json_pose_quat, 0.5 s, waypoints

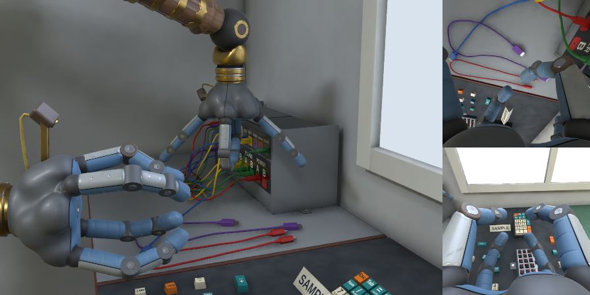R 637 -303 1010, 96 26 -9, 12 -70 -70, 55, tips 0 -37 179, 37 0 178, 0 38 178, -38 0 179. L 696 120 940, -1 0 -100, 14 99 0, 28, tips 0 23 162, 146 0 158, 0 -24 162, -146 0 157. Base. Camera 728 -830 1209, -5 97 -23, 100 5 -3
{"right": {"position": [0.637, -0.303, 1.010], "rotation": [0.338, -0.713, 0.190, -0.584], "gripper": 0.055, "thumb": [0.000, -0.037, 0.179], "index": [0.037, 0.000, 0.178], "middle": [0.000, 0.038, 0.178], "ring": [-0.038, 0.000, 0.179]}, "left": {"position": [0.696, 0.120, 0.940], "rotation": [0.006, -0.072, -0.997, 0.000], "gripper": 0.028, "thumb": [0.000, 0.023, 0.162], "index": [0.146, 0.000, 0.158], "middle": [0.000, -0.024, 0.162], "ring": [-0.146, 0.000, 0.157]}, "base": [0.000, 0.000, 0.000]}

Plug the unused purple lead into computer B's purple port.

{"right": {"thumb": [0.000, -0.038, 0.179], "middle": [0.000, 0.038, 0.179]}, "left": {"position": [0.694, 0.131, 0.841], "rotation": [0.000, -0.021, -1.000, -0.001], "thumb": [0.000, 0.024, 0.163], "index": [0.145, 0.000, 0.158], "middle": [0.000, -0.025, 0.162], "ring": [-0.145, 0.000, 0.158]}}
